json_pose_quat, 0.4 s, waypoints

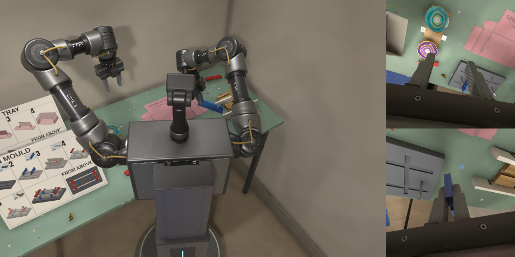R 504 -139 156, -17 -29 -94, 86 -51 1, 9. L 430 270 341, 0 0 -100, 59 -81 0, 50. Base. Camera -596 39 1197, 66 -9 -75, -9 -100 3
{"right": {"position": [0.504, -0.139, 0.156], "rotation": [0.089, 0.856, 0.487, -0.147], "gripper": 0.009}, "left": {"position": [0.430, 0.270, 0.341], "rotation": [0.001, -0.951, -0.310, 0.002], "gripper": 0.050}, "base": [0.000, 0.000, 0.000]}

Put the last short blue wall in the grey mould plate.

{"right": {"position": [0.427, -0.089, 0.118], "rotation": [0.044, 0.955, 0.240, -0.167], "gripper": 0.000}, "left": {"position": [0.431, 0.270, 0.341]}}
